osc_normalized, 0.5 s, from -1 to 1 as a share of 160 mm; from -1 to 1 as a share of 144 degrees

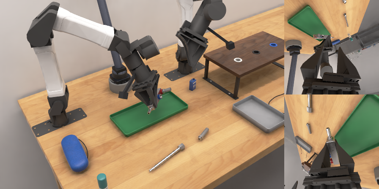R 276 -22 89, 35 30 -89, -67 -58 -46, 22. L 306 128 218, 6 -64 -76, 77 -45 44, 45. Camera 997 -481 767, -70 41 -59, 54 84 -5

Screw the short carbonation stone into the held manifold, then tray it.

[-0.173, -0.026, -0.164, -0.054, 0.105, -0.077, 0.69, 0.000, 0.000, 0.000, 0.000, 0.000, 0.000, -0.20]
